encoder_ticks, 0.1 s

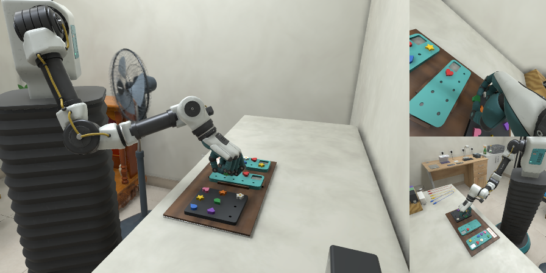R joints 13 22 93 1 -75 36, 499 -416 57, 1 1 -100, 82 -57 0, 5, tips 18 32 106, 19 60 108, 7 45 63, -10 42 57, -22 42 51. Torso joints 438. Base. Camera 244 -1144 452, 23 91 -33, 97 -25 0
2194,2295,3107,2058,1197,2453,5,18,32,106,19,60,108,7,45,63,-10,42,57,-22,42,51,438,0,0,2048

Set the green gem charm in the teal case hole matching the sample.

2246,2171,3053,1842,1113,2623,0,18,36,105,19,56,106,7,45,63,-10,43,56,-22,42,51,438,0,0,2048
